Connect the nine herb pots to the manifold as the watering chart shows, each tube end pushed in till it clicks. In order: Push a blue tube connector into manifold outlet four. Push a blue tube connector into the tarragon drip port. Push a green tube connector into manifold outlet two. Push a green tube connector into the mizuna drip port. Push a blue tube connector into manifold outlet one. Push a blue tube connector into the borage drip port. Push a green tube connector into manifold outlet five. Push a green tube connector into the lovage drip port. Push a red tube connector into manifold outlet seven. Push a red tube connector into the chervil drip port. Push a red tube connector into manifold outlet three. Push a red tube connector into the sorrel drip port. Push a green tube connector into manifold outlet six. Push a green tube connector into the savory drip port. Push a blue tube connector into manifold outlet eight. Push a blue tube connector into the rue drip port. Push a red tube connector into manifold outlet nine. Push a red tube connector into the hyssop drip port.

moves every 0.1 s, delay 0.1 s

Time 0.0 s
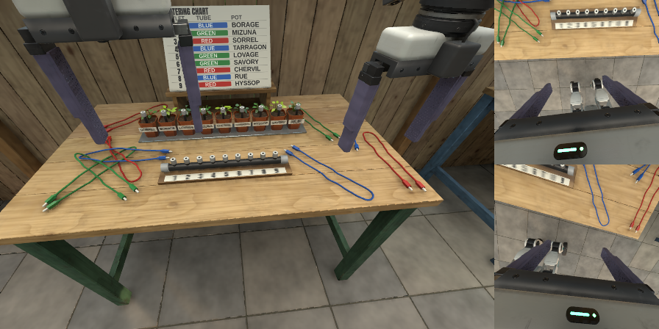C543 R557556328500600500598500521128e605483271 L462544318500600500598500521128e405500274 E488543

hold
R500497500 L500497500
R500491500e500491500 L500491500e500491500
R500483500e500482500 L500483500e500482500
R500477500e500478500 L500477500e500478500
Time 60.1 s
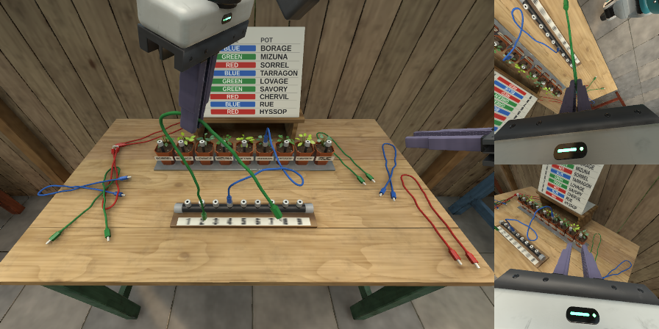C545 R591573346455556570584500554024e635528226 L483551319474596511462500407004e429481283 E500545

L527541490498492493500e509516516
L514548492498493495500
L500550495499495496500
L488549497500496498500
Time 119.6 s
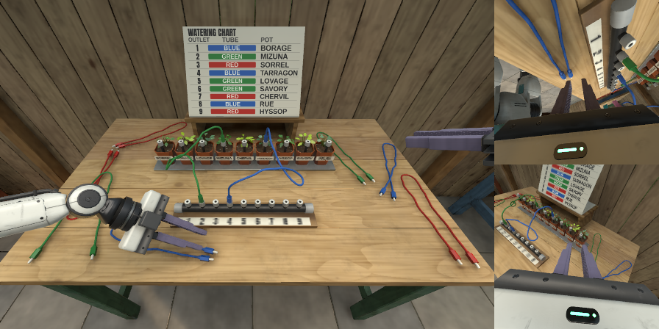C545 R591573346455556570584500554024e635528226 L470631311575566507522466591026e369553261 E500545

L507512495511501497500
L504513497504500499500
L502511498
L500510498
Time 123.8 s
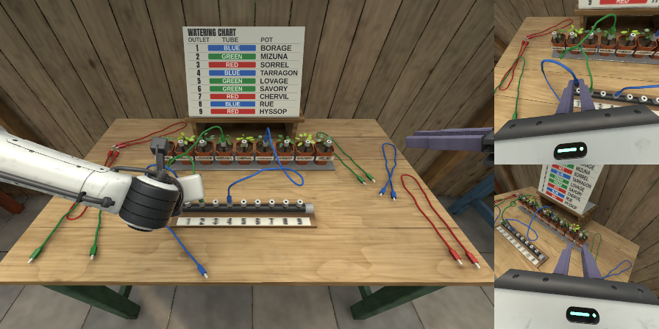C545 R591573346455556570584500554024e635528226 L453609340482571568597500526013e399526295 E500545

L500509500500500500500
L500503499
hold
hold
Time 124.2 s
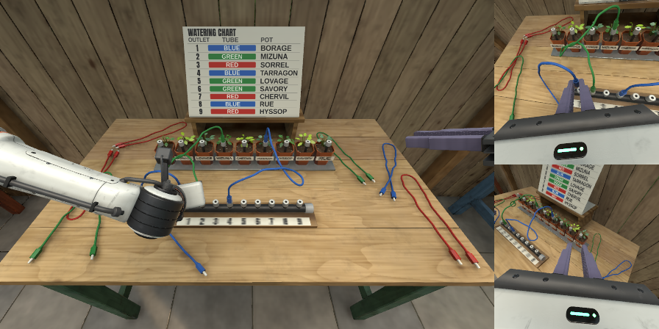C545 R591573346455556570584500554024e635528226 L453612340482571568597500526013e399528295 E500545

hold
hold
hold
hold
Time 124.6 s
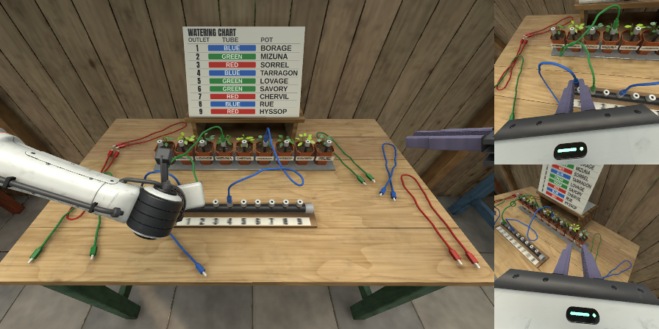C545 R591573346455556570584500554024e635528226 L453612340482571568597500526013e399528295 E500545

hold
L500508500
L500516500
L500520501e506511504
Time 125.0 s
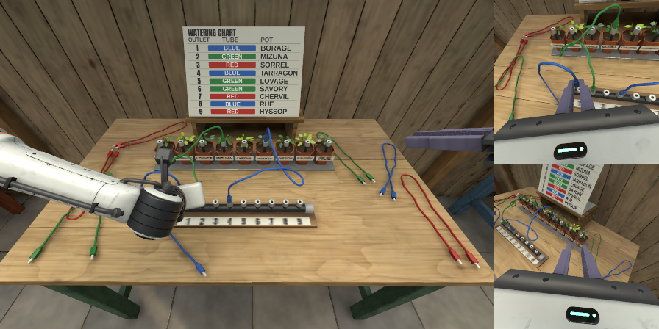C545 R591573346455556570584500554024e635528226 L453615340482571568597500526013e400530296 E500545

L500520500
L500517500
L500514499e500514501
L500511499e497515498
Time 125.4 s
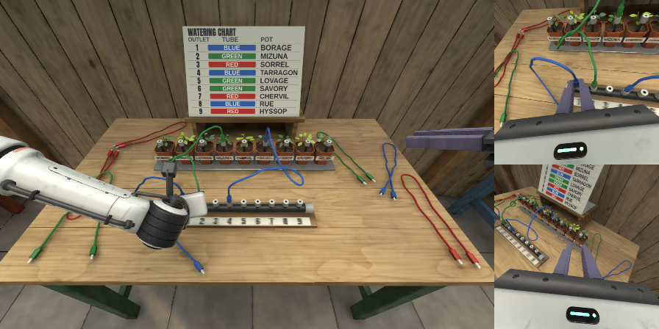C545 R591572346455556570584500554024e635528226 L453622340482571568597500526013e401535297 E500545

L500512500e497515498
L500516500
L500520500
L499524499
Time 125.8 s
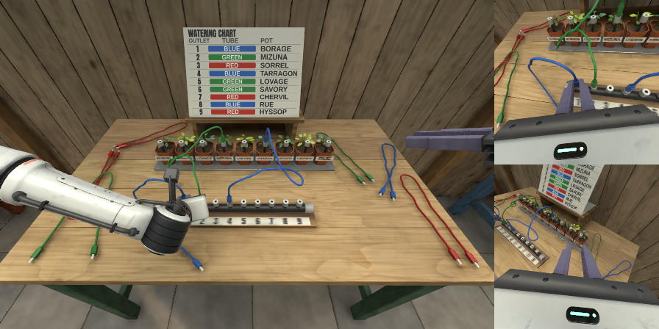C545 R591572347455556570584499554024e635528227 L453623341481568571596500526013e401540298 E500545

L500527498
L500529496
L500528494
L501522494
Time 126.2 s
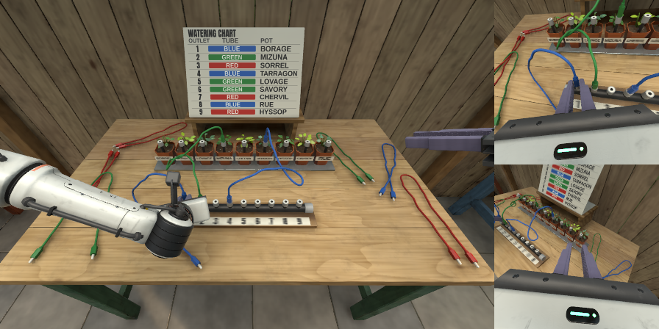C545 R591573346455556570584500554024e635528226 L452625342480567572596500527014e401542297 E500545

R500500501 L499501501500500500500
hold
R500501501
hold
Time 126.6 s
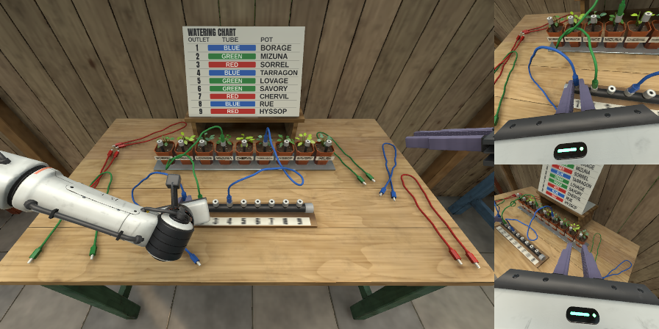C545 R591573346455556570584500554024e635528226 L452625341480566572596500527013e401542297 E500545

hold
hold
L500495501
L500486501
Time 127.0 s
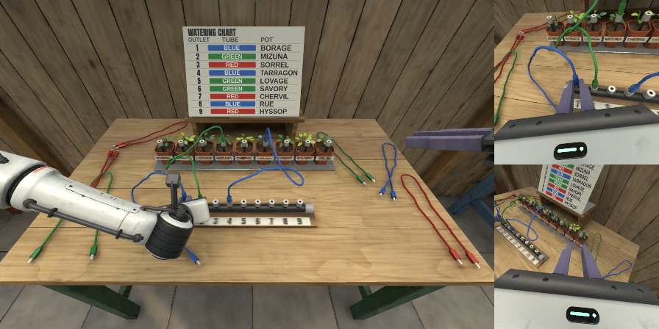C545 R591573346455556570584500554024e635528226 L452625341480567572596500527013e401541297 E500545

L501472500499499498500e492481497
L502461498498498495500e487473493
L504455497496496489500e478472486
L506455495493493483500e475476481
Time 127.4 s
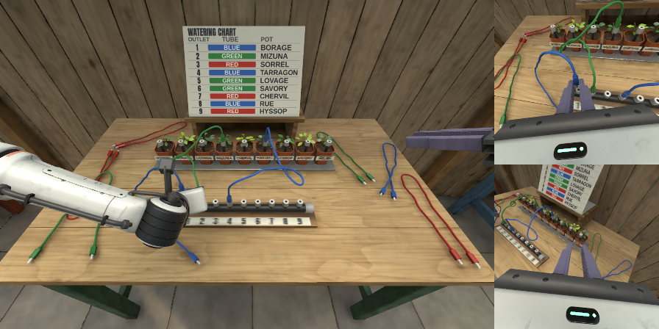C545 R591573346455556570584500554024e635528226 L453609341484571569595492530013e395531293 E500545

L510459492490491477500e473480477
L513464489488489473500e473484475
L516473486486487471500
L517482485483486470500
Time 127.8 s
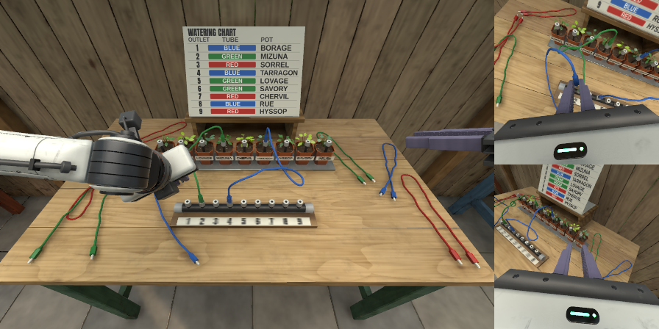C545 R591573346455556570584500554024e635528226 L458594337501583556583468545013e383525283 E500545

L518493484481485470500
L519503483479484470500
L519513483478484472500
L518520483477485474500
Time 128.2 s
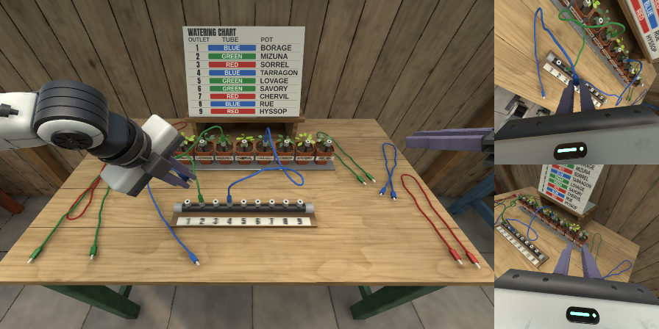C545 R591573346455556570584500554024e635528226 L466592329530589534550455574013e376530276 E500545

L517527484476485476500e491521491
L515534486476486479500e494521493
L513540488478488482500e499525497
L511543489480490484500e501528498
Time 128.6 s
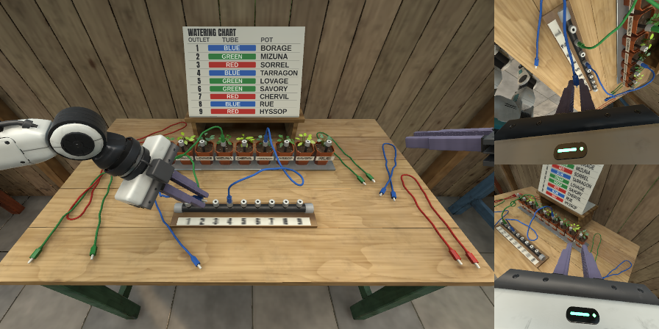C545 R591573346455556570584500554024e635528226 L473605323555583511519474595013e374541273 E500545

L508545491482492487500e503526500
L506546493485494490500
L504546495490496494500
L502543497494497497500
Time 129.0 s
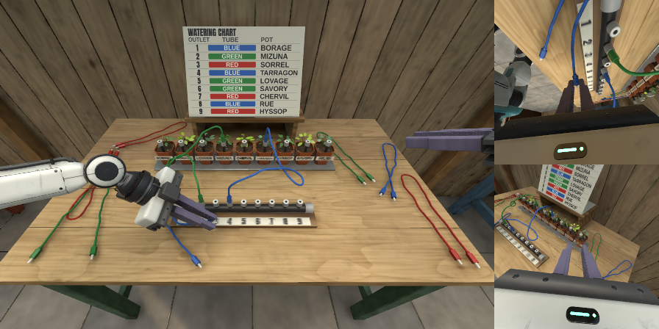C545 R591573346455556570584500554024e635528226 L477625319569572498505498600013e377553274 E500545

L501535498
L500524499
L500514500
L500507500
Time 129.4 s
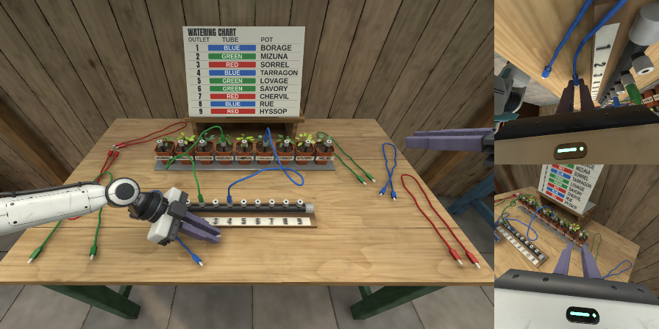C545 R591573346455556570584500554024e635528226 L477639318570571497503501600013e380559275 E500545

L500503500500500500500
hold
hold
hold
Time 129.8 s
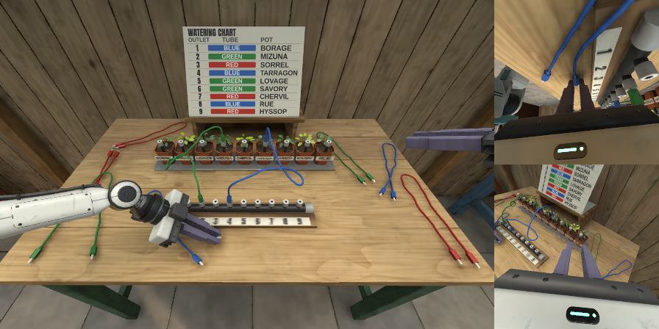C545 R591573346455556570584500554024e635528226 L477639319570571497503501600013e380559275 E500545

L500500500500500500500
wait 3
L500500500500500500514
L500500500500500500513
hold
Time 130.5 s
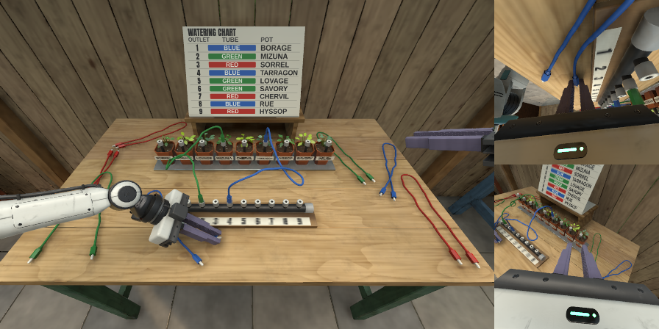C545 R591573346455556570584500554024e635528226 L477639319570571497503501600013e380559275 E500545

hold
hold
hold
L500498500
